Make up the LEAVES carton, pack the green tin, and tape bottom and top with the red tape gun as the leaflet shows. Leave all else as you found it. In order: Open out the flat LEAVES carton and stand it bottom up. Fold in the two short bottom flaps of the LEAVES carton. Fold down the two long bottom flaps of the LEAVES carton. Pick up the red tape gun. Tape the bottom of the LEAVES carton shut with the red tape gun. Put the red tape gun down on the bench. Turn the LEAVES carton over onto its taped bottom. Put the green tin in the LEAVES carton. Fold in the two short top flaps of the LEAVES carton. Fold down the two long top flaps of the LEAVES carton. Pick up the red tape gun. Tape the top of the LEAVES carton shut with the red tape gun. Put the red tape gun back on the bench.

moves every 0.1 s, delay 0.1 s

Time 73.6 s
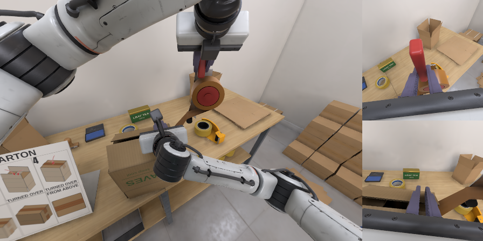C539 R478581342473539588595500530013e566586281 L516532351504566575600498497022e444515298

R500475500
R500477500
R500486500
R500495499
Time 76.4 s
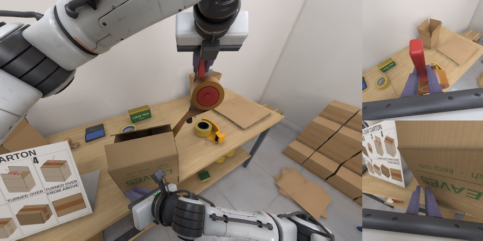C539 R456620294428557539566541563013e577604261 L516532351504566575600498497022e444515298

R499500520500504500500 L507508502
R500500521500505500500 L508509503
R501500521500506500500 L507509503
R501500521500506500500 L507509503
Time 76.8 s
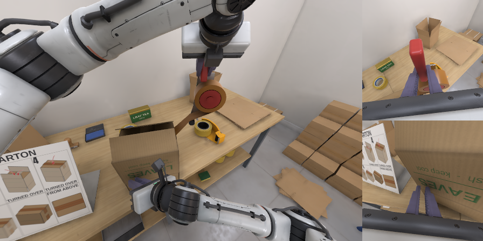C539 R456620303431557544570541558013e575603264 L519536352504566575600498497022e446517299

R500499520500506500500e491501500 L508509504
R500499521501506500500 L508509504
R500500521501506500500 L508509503
R500500520500505500500 L507509503
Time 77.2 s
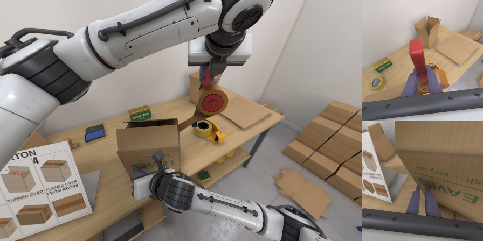C539 R456620312435557550575541551013e571603264 L523540354504566575600498497022e448519299

R500500521500505500500 L507509503
R500500521500506500500 L508509503
R500500520500506500500 L508509503
R500499520500505500500 L507509503
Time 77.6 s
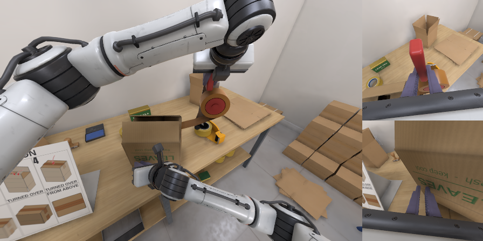C539 R456620321439558555579541545013e568602266 L526545356504566575600498497022e451521300

R500499521500505500500 L507509503
R501499518501505500500 L508508503
R500496504501504500500 L505505502
R500493490e496505495
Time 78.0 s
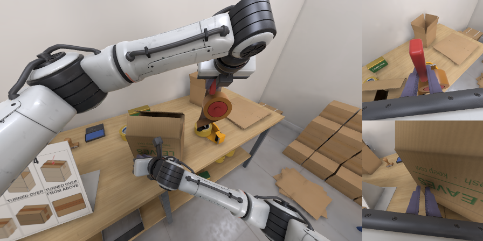C539 R456619328444557560583541539013e563601268 L529550358504566575600498497022e454524300

R499492483500500500500e498505494
R499492484e499503495
R499495490 L500498499
R500498496
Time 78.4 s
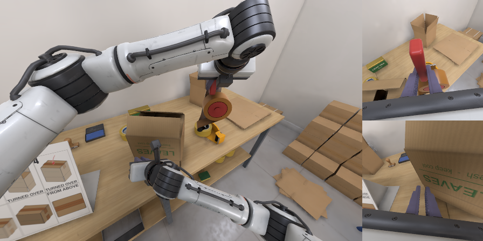C539 R456617323444557560583541539013e563602266 L529550358504566575600498497022e454524300

R500500499
hold
R500499500
R502490498502499499500 L499497499
R505478496505499498500 L498496499
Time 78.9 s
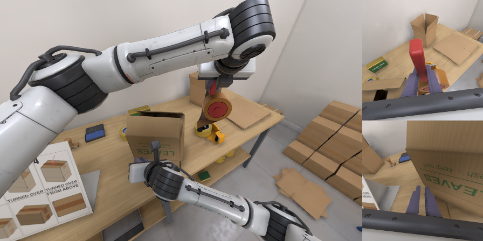C539 R456615322444557560583540539013e563602266 L529549357504566575600498497022e454524300

R509460493511499496500 L496493498500501500500
R513444492516498494500 L494490496
R517433492520499494500e501485517 L493489496500502500500
R519429494524501495500e500485516 L494489496e490493499
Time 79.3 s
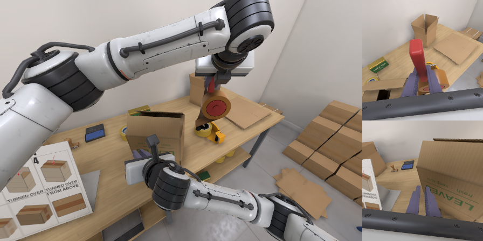C539 R462592319446546571584524548013e564597272 L527546356505566575600498495022e452522300

R521427503528504497500e503483516 L493489496501502499500
R524431516529508499500 L493488496
R522452539522512500500 L493489496500502500500
R518475559512513500500 L494489496
